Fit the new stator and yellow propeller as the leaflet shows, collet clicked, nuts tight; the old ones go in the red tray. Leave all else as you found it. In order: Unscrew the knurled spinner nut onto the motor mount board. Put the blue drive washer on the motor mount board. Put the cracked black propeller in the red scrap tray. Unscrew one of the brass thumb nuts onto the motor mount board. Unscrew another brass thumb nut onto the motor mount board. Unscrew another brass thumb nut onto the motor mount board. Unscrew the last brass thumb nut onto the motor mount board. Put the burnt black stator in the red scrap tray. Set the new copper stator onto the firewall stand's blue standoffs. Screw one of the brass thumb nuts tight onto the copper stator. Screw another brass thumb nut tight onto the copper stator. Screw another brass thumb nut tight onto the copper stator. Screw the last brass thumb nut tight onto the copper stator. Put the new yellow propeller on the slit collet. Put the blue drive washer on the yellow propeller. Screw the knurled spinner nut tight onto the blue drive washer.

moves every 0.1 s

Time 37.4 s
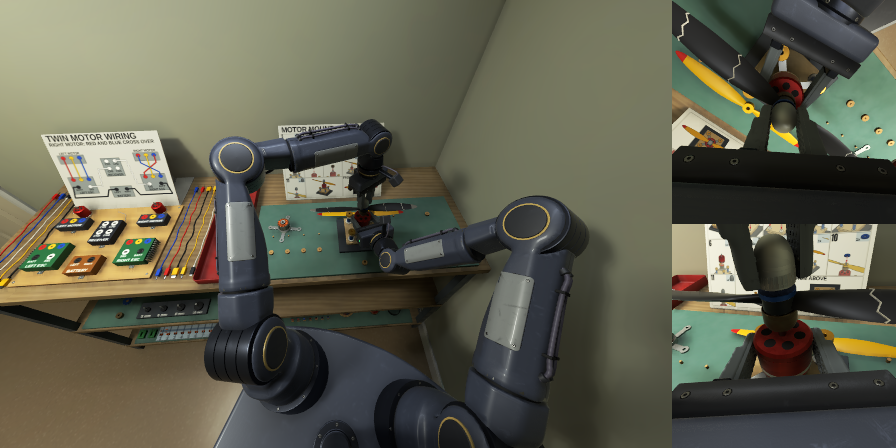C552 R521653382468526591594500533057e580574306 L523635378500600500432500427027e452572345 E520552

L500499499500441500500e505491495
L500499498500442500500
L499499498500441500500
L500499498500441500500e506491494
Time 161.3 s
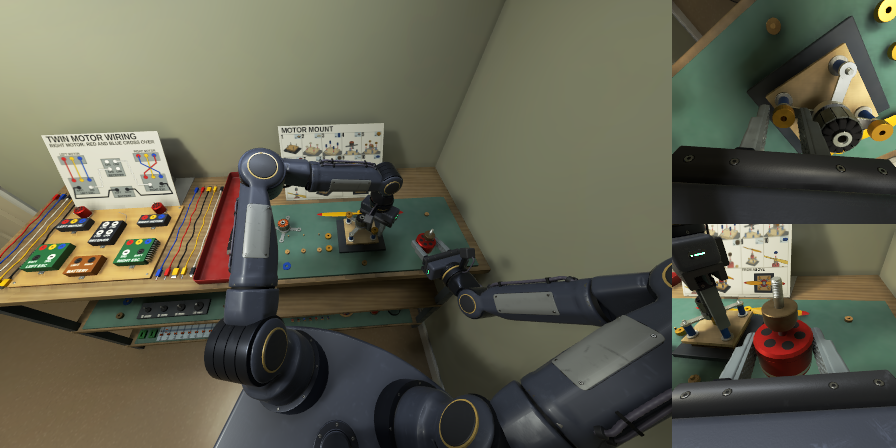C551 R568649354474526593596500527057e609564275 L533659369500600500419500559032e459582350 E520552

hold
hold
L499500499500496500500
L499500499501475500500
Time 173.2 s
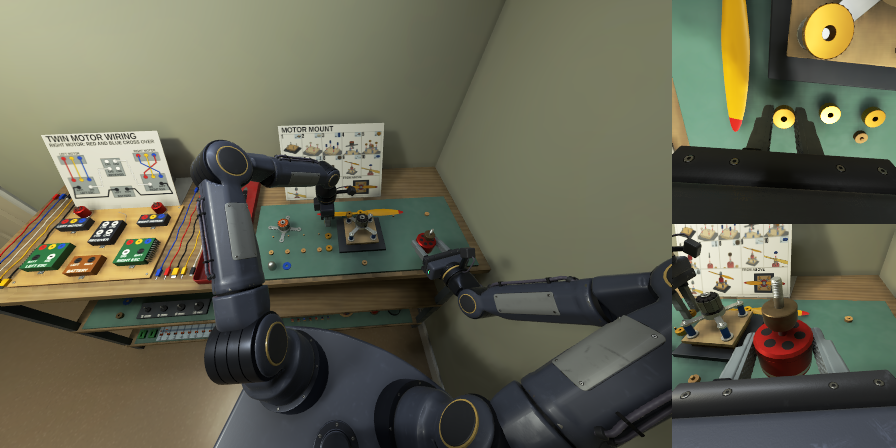C551 R568649354474526593596500527057e609564275 L491674390500600500508500400023e443573344 E520552

L499512499
L499505499
hold
L500500499
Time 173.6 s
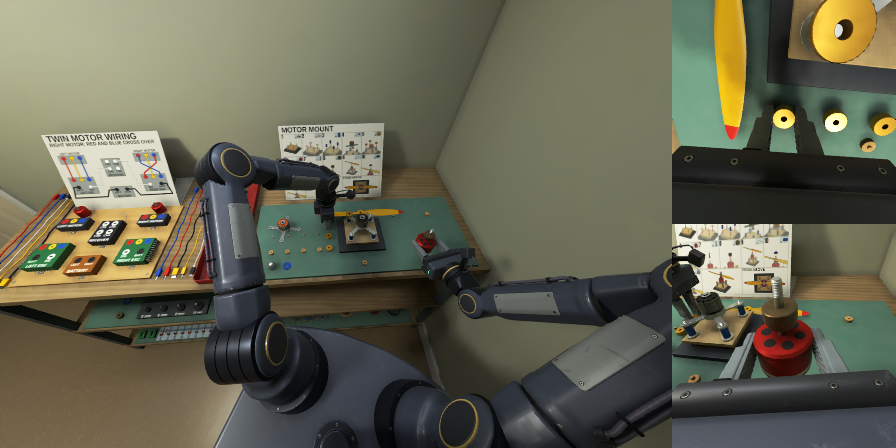C551 R568649354474526593596500527057e609564275 L491677390500600500508500400023e443575345 E520552

hold
L500500499500501500512
hold
hold
hold
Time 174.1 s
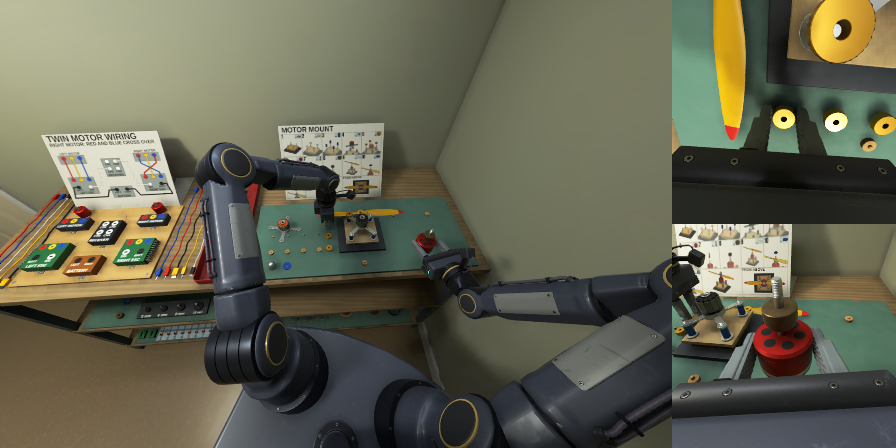C551 R568649354474526593596500527057e609564275 L491677390500600500507500400026e443575345 E520552

hold
hold
L500498499
L500491499
L500483499500504500500
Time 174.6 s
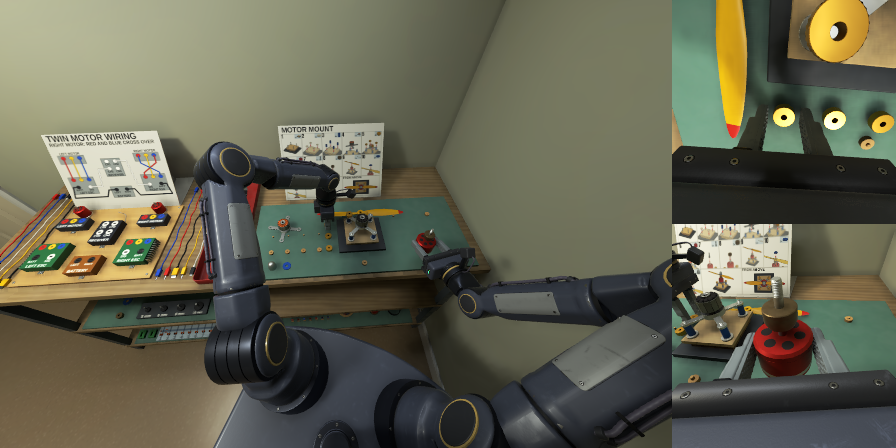C551 R568649354474526593596500527057e609564275 L491675390500600500506500400035e443574345 E520552

L500478499500516500500
L501476499500529500500
L503472498500542500500
L507468498500551500500
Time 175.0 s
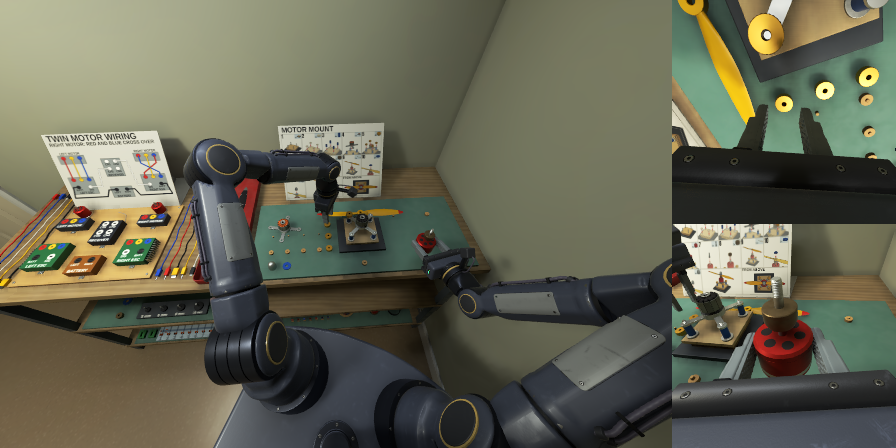C551 R568649354474526593596500527057e609564275 L493663390500600500457500410035e441571342 E520552

L511466498500555500500e495500499
L516469497500555500500e499503501
L522474497500555500500e506505504
L527480496500554500500e511507508
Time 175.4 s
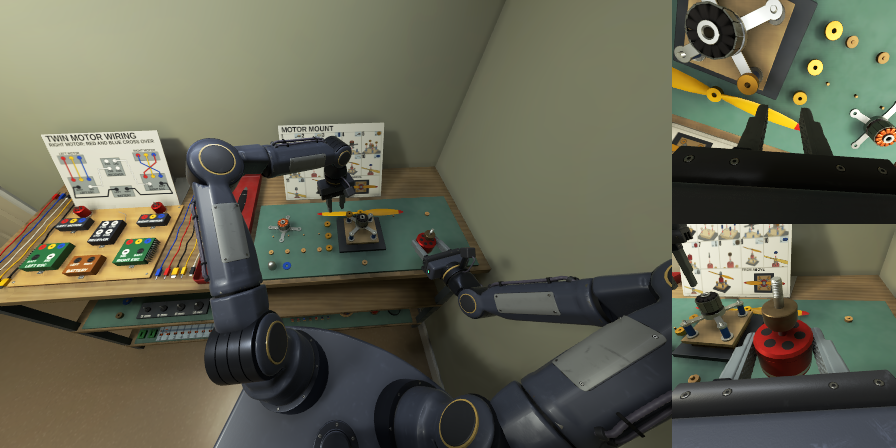C551 R568648354474526593596500527057e609563275 L501651389500600500404500472035e440571342 E520552

L528486496500550500500e513509510
L527492496500544500500e515510510
L519498497500532500500e512510508
L511501497500520500500
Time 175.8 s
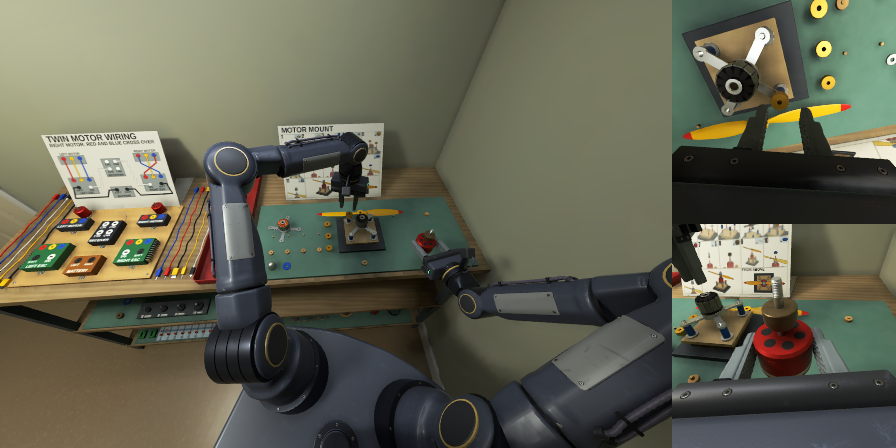C551 R568649354474526593596500527057e609564275 L511648388500600500405500530035e445575346 E520552

L504501498500510500500
hold
hold
L500511499
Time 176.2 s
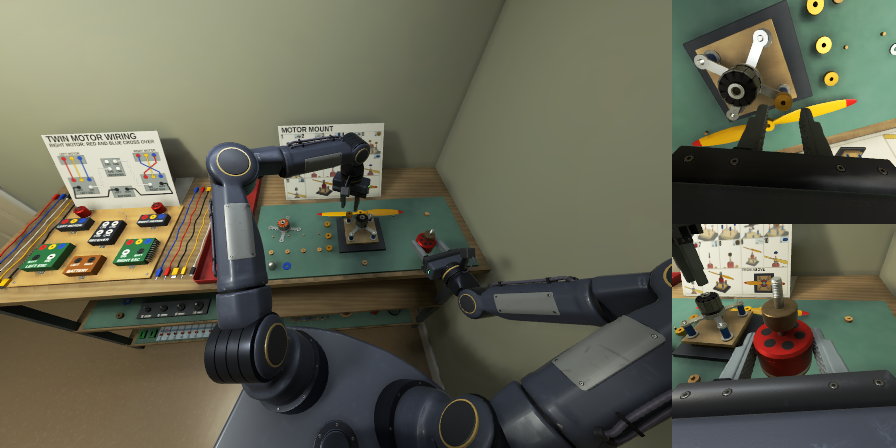C551 R568649354474526593596500527057e609564275 L512649388500600500406500535035e446576346 E520552

L500522499
L499525499
L499519499
L499511499
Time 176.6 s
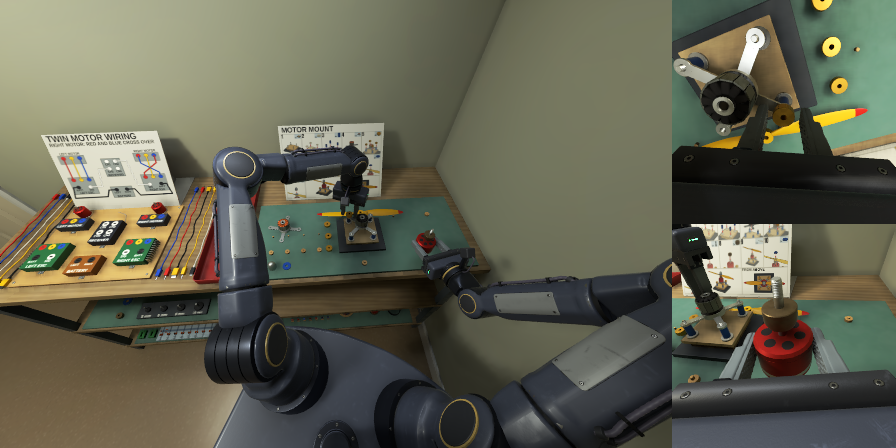C551 R568649354474526593596500527057e609564275 L511659388500600499406500535035e447580348 E520552

L500503499
hold
L500499499501500500466
hold
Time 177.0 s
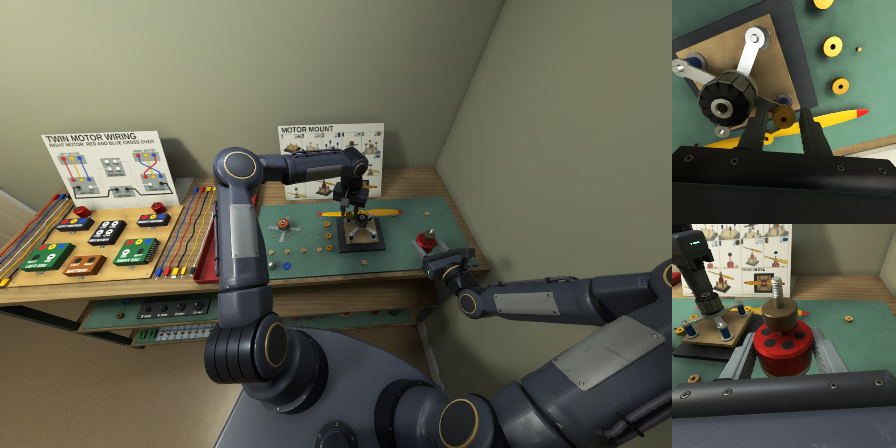C551 R568649354474526593596500527057e609564275 L512660388500600500406499535035e447580349 E520552

hold
hold
hold
hold
hold
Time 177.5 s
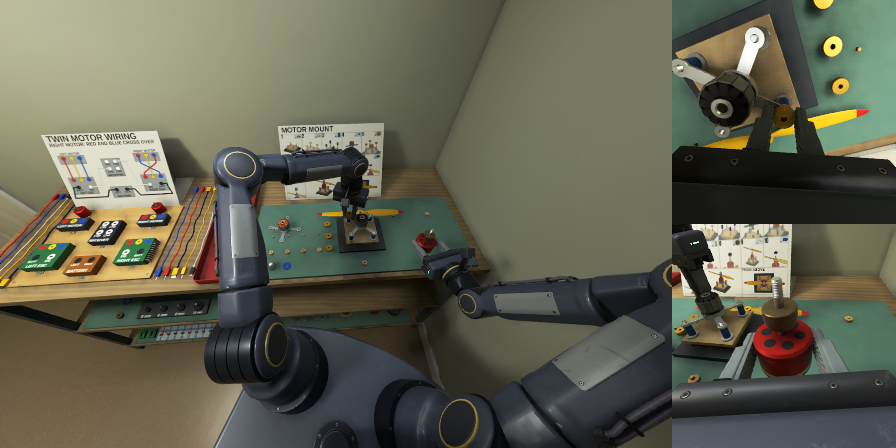C551 R568649354474526593596500527057e609564275 L512659388500600500406499535023e447580348 E520552

hold
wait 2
L499499499500475499500
L499499499500450499500e504494498
L499499499500442500500
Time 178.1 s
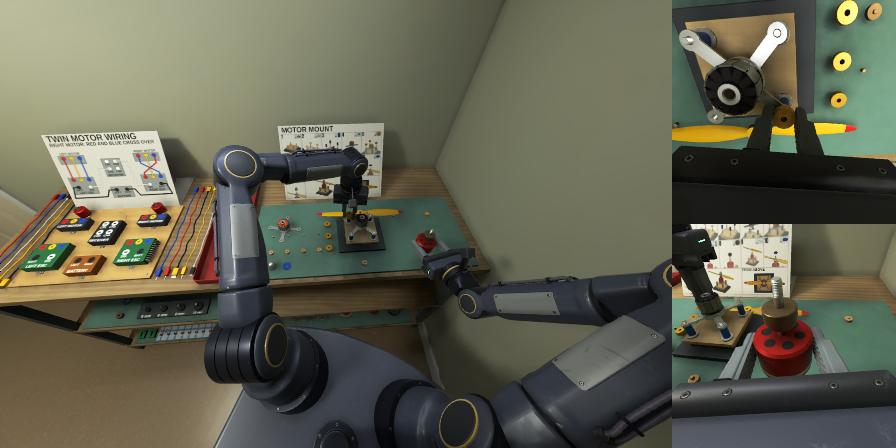C551 R568649354474526593596500527057e609564275 L512660388500600500400500509023e447578348 E520552

L499499499500441500500
L499499499500442500500
L499499499500441500500
L499499499500442500500e507493496
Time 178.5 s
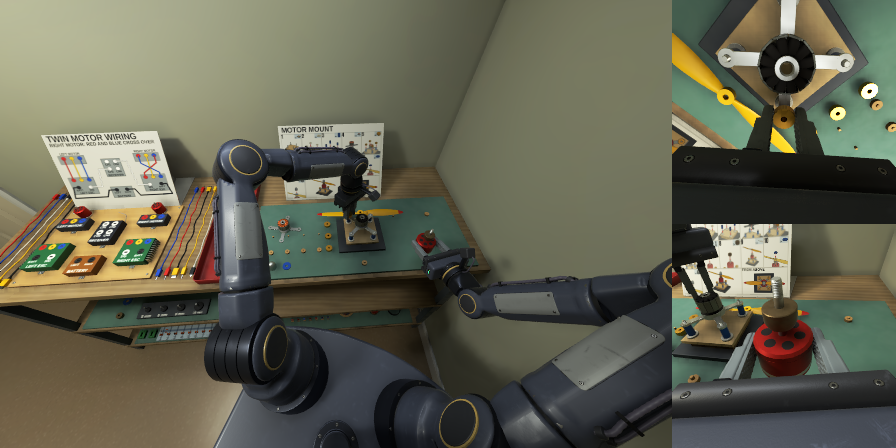C551 R568649354474526593596500527057e609564275 L512660388500600500439500421023e451573346 E520552

L499499499500442500500
L499499499500442500500
L499499499500442500500
L499499499500440500500
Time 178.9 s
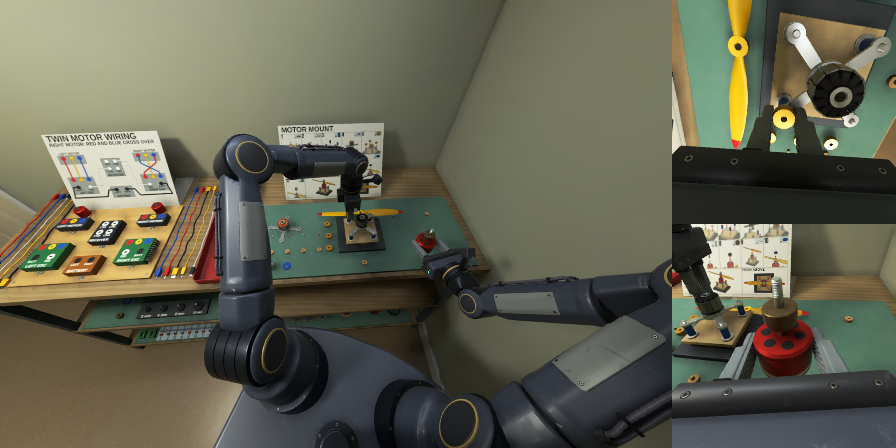C551 R568648354474526593596500527057e609563275 L512659388500600500512500401023e455569343 E520552

L499499499500440500500e509493496
L499499499500442500500
L499499499500442500500
L499499498500442500500
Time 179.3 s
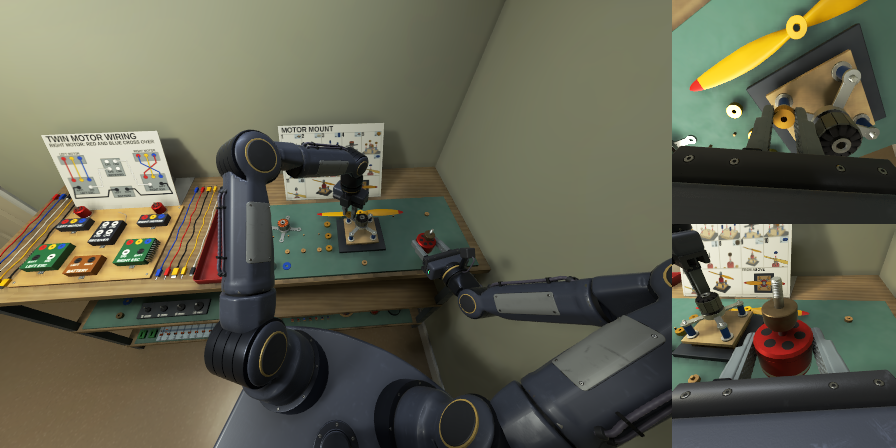C551 R568649354474526593596500527057e609564275 L512659388500600500591500459023e460565341 E520552

L499499498500442500500
L499499498500443500500
L499499498500441500500e511495495
L499499498500441500500
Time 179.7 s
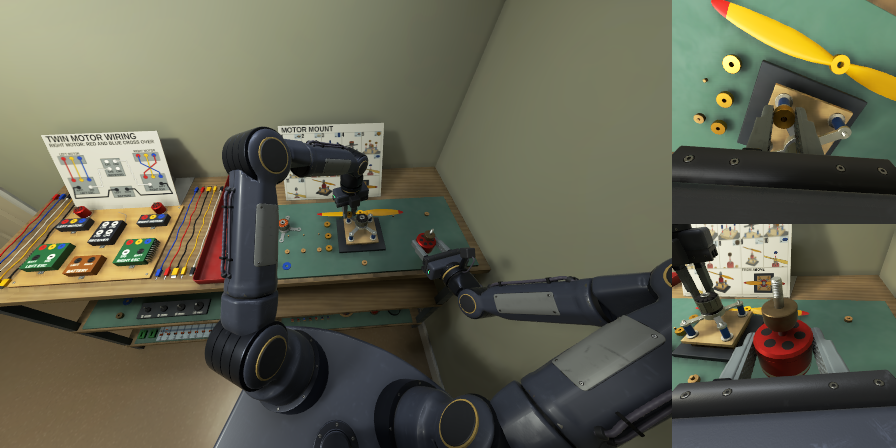C551 R568649354474526593596500527057e609564275 L511659388500600500589500545023e465562338 E520552

L499499498500442500500
L499499499500441500500
L499499499500442500500
L499499499500442500500
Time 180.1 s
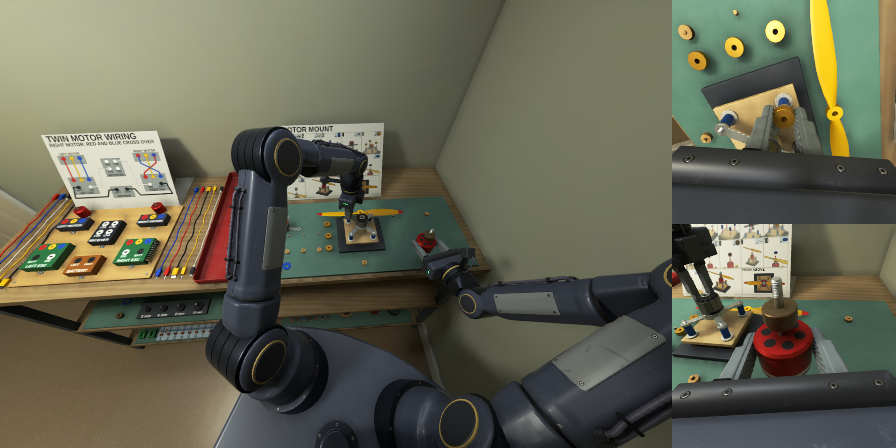C551 R568649354474526593596500527057e609564275 L511659388500600500522500598023e471559334 E520552

L499499499500444500500e513497495
L499499499500465500500
hold
hold
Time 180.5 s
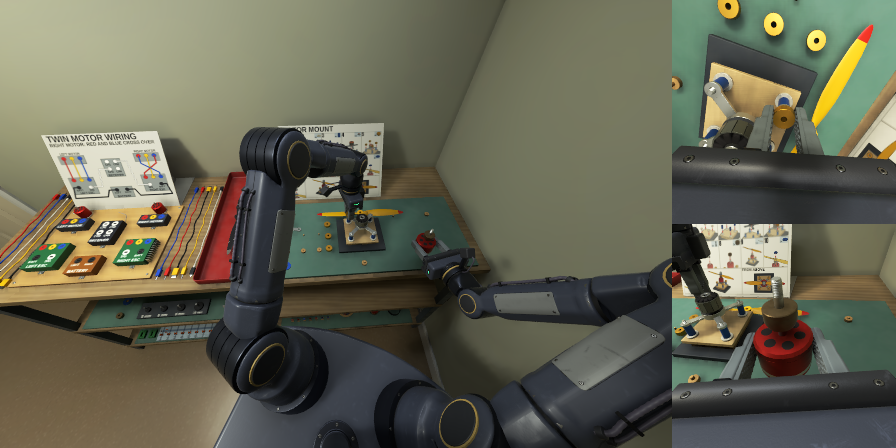C551 R568649354474526593596500527057e609564275 L511659388500600500469500595023e475558333 E520552

hold
L499499499500500500510
L499499499500500500509
hold
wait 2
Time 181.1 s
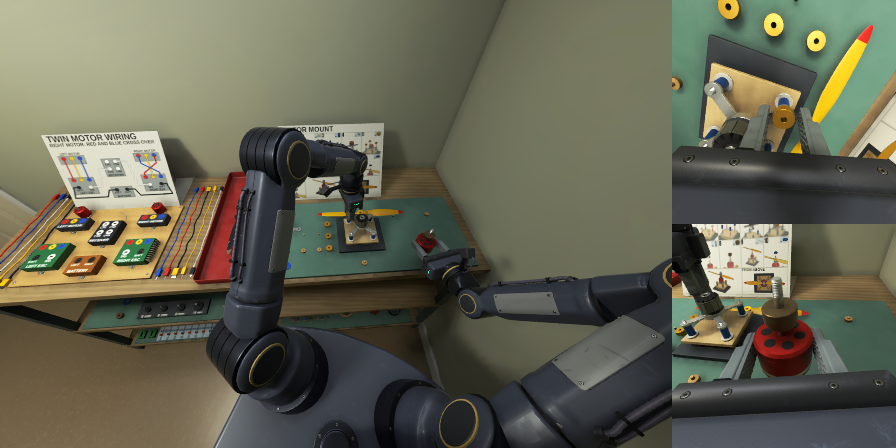C551 R568649354474526593596500527057e609564275 L511659388500600500469500595032e475558333 E520552

L500499499
L500499499500513500500
L500499499500537500500
L499499499500553500500
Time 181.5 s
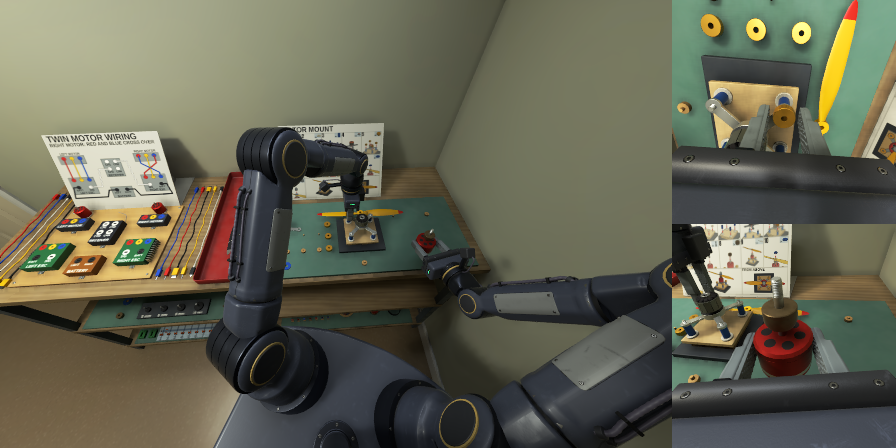C551 R568649354474526593596500527057e609564275 L512659388500600500494500600032e473558334 E520552

L499500499500559500500
L499500499500559500500
L499499499500559500500e484508509
L500499499500559500500
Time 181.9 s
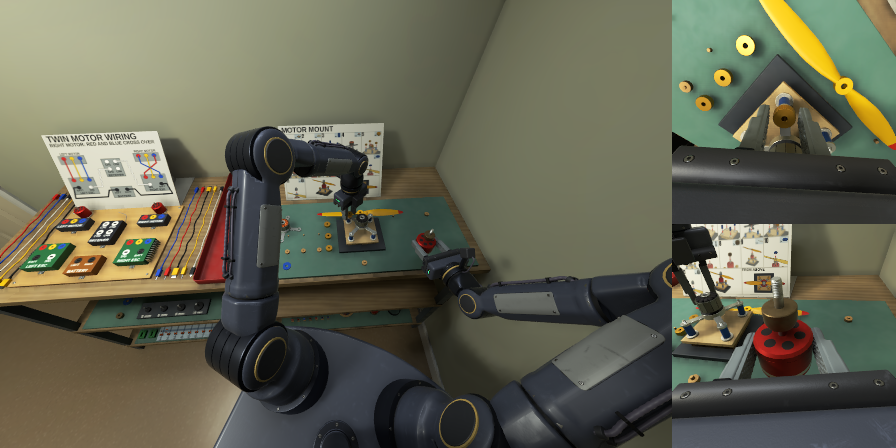C551 R568649354474526593596500527057e609564275 L511659388500600500575500566032e466561337 E520552

L499499499500558500500
L500499499500558500500
L500500499500558500500
L499500499500558500500
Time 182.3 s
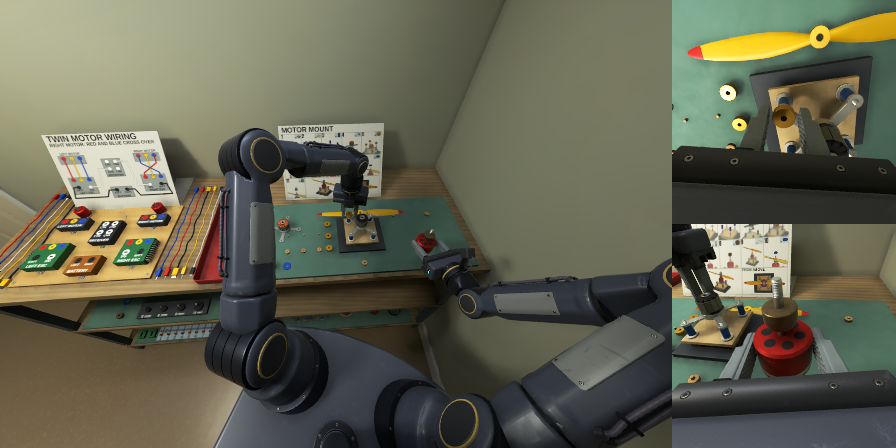C551 R568649354474526593596500527057e609564275 L512659388500600500596500473032e461564340 E520552

L499499499500558500500e487511508
L500499499500559500500
L499499499500558500500
L499499499500558500500
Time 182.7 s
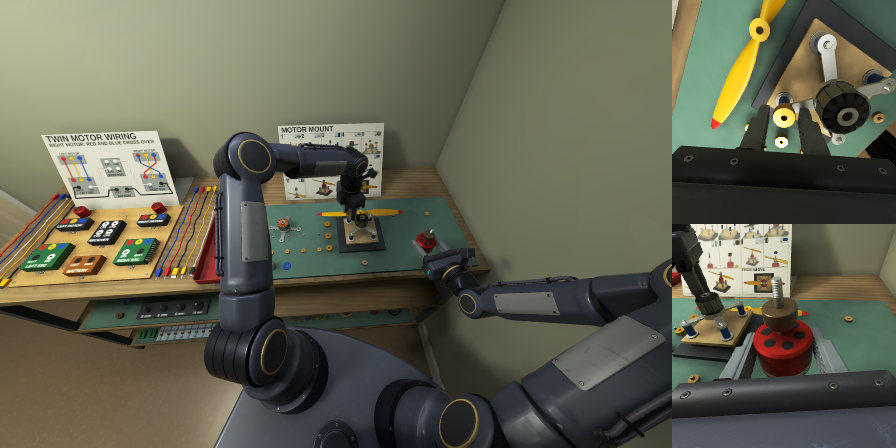C551 R568649354474526593596500527057e609564275 L511659388500600500548500412032e456568342 E520552

L500500499500558500500
L500500499500559500500e490514508
L499499499500558500500
L499499499500558500500
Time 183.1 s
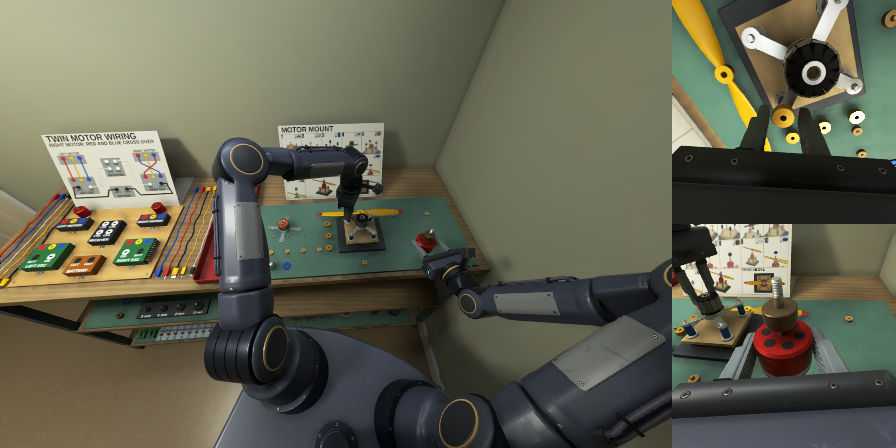C551 R568649354474526593596500527057e609564275 L511659388500600500462500408032e451572345 E520552

L500499499500558500500
L500500499501559500500
L500500499500560500500e492513506
L499499499500558500500
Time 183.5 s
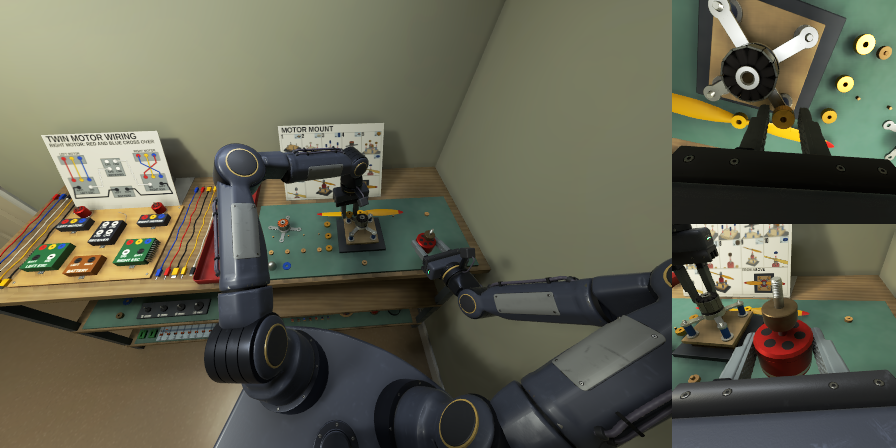C551 R568649354474526593596500527057e609564275 L512659388500600500401500483032e448577347 E520552

L500499500500557500500
L500500498500545500469
L500499499500521500500
L499499499
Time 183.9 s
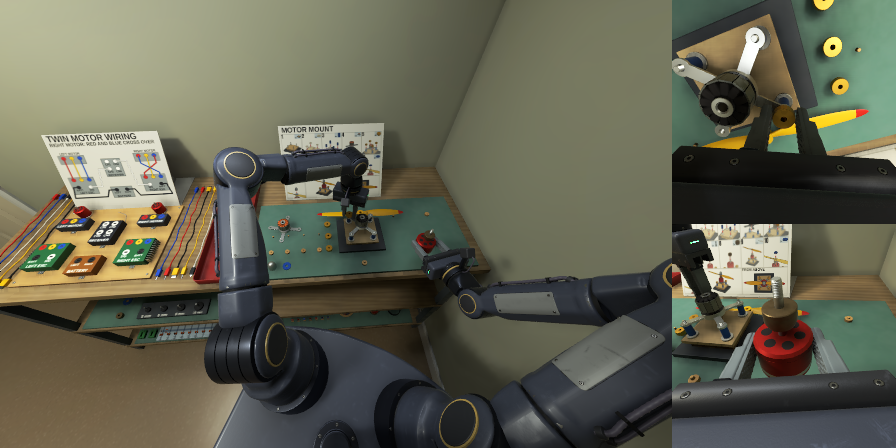C551 R568649354474526593596500527057e609564275 L512659388500600500406500534026e447580349 E520552

hold
L499499499500500500500
hold
L499499499500487500500
L499499499500463499500e503497499
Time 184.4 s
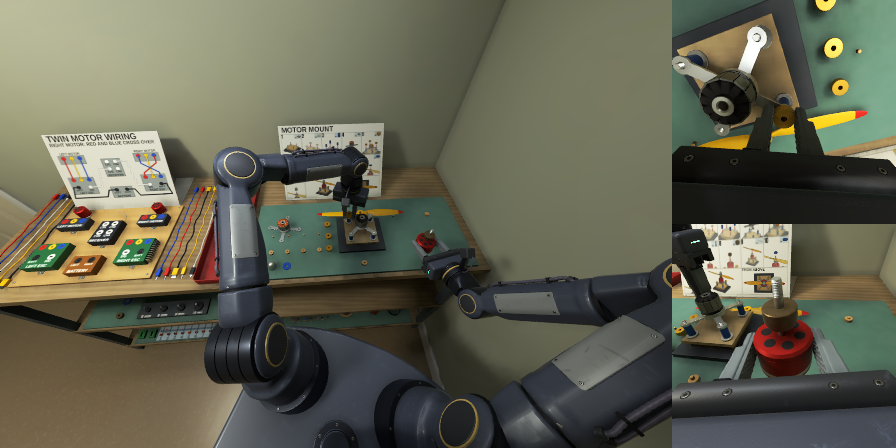C551 R568649354474526593596500527057e609564275 L512659388500600500404500527023e447579348 E520552

L499499499500446500500
L499499499500442500500
L499499499500441500500
L499499499500442500500e507492497
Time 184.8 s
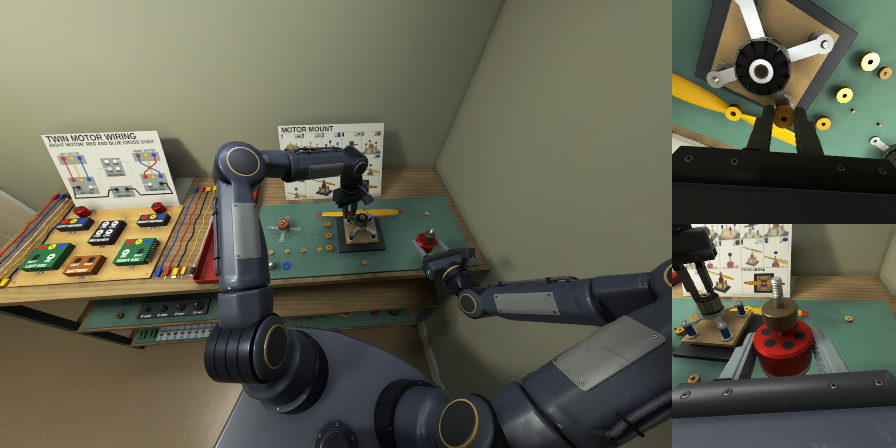C551 R568649354474526593596500527057e609564275 L512659388500600500416500445023e450575346 E520552

L499499499500441500500
L499499499500442500500
L499499499500441500500
L499499499500442500500e509493496
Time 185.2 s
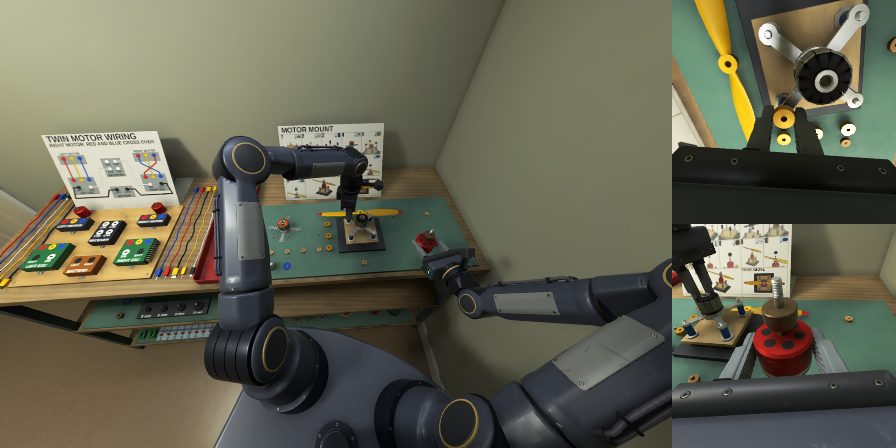C551 R568649354474526593596500527057e609564275 L512659388500600500492500400023e453570344 E520552

L499499499500443500500
L499499499500442500500
L499499499500442500500
L499499499500441500500
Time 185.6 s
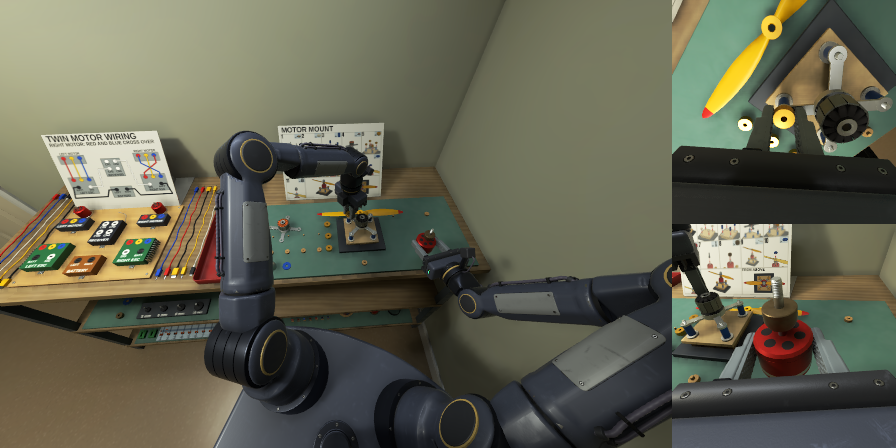C551 R568649354474526593596500527057e609564275 L512659388500600500572500430023e457566341 E520552

L499499498500441500500e511494496
L499499498500441500500
L499499498500441500500
L499499498499442500500
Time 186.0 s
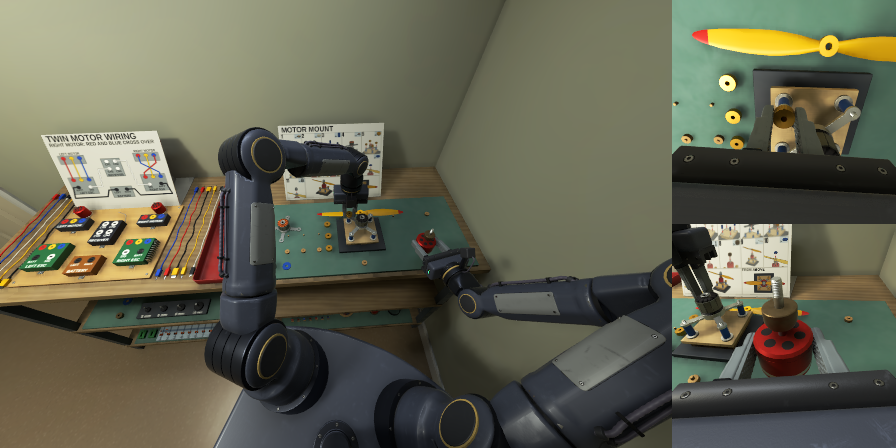C552 R568649354474526593596500527057e609564275 L512659388500600500599500512023e462563338 E520552

L499499498499441500500
L499499498500441500500
L499499499500441500500e512496495
L499499499500442500500
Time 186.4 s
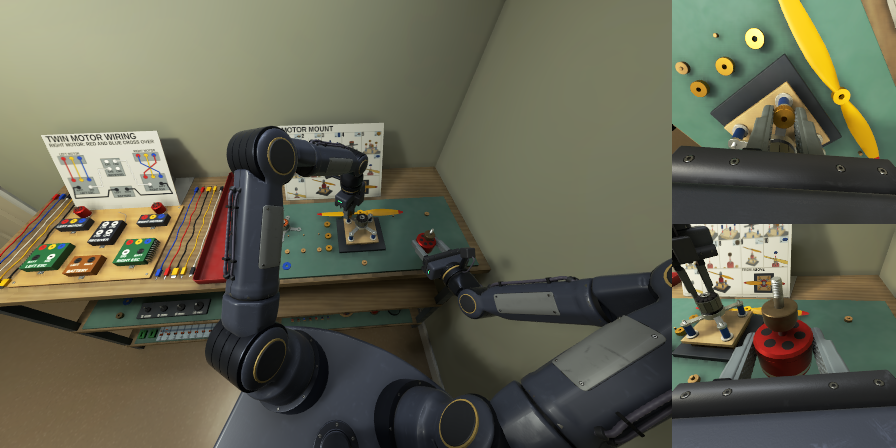C551 R568649354474526593596500527057e609564275 L511659388500600500561500579023e468560336 E520552

L499499499500441500500
L499499499500441500500
L499499499500455500500
L499499499500479500500
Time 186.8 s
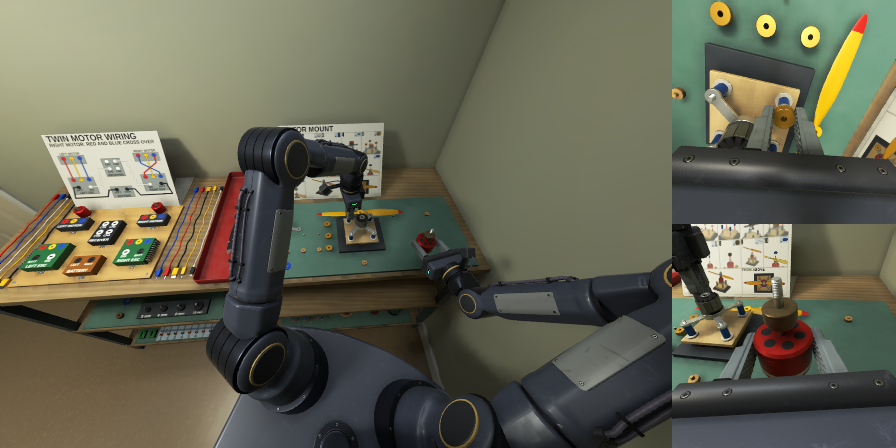C551 R568649354474526593596500527057e609564275 L511659388500600500473500596023e474558333 E520552

hold
hold
L499499499500500500510
L499499499500500500509
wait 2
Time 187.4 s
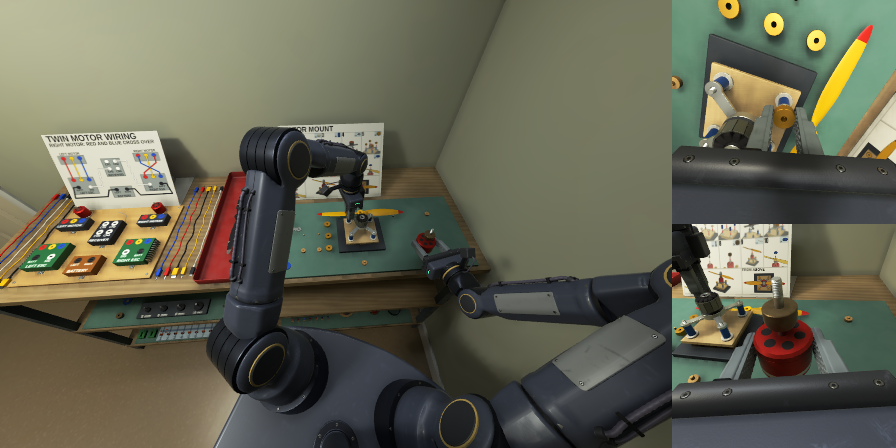C551 R568649354474526593596500527057e609564275 L511659388500600500469500595025e475558332 E520552

hold
hold
L500499499500504500500
L500500499500525500500
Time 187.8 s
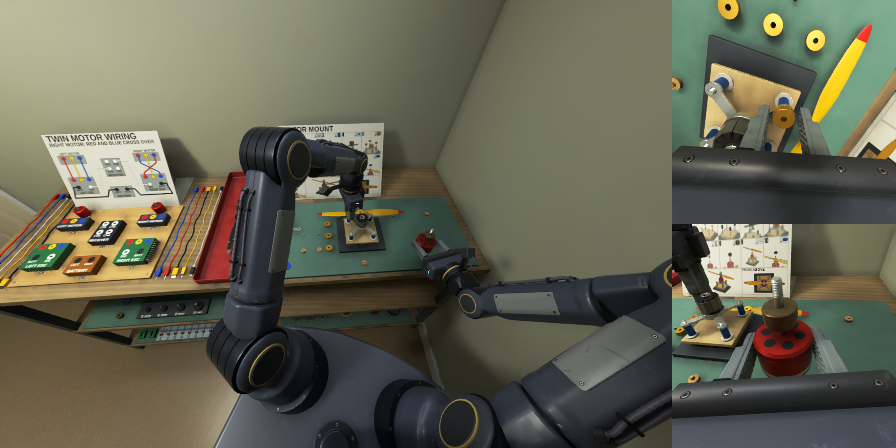C551 R568649354474526593596500527057e609564275 L512659388500600500471500596032e475558332 E520552

L499500499500547500500e486506509
L499499499500556500500
L499499499500558500500
L500499499500559500500
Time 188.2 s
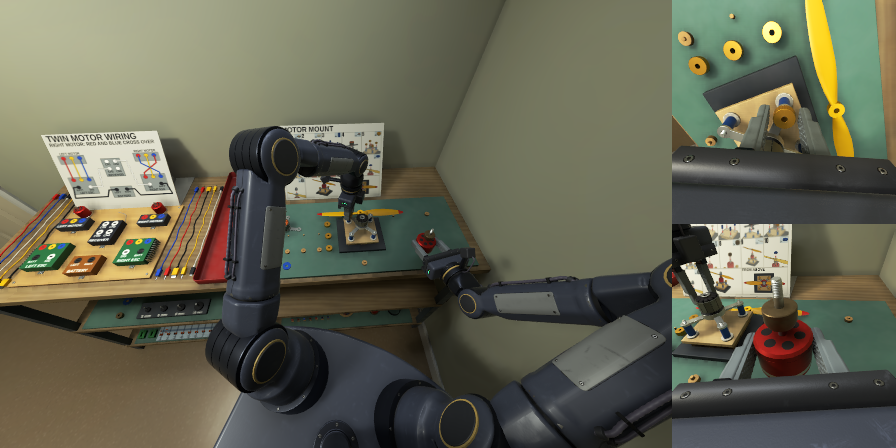C551 R568649354474526593596500527057e609564275 L512659388500600500548500588032e469560336 E520552

L500499499500559500500
L499499499500559500500
L499500499500558500500e485509509
L499500499500559500500
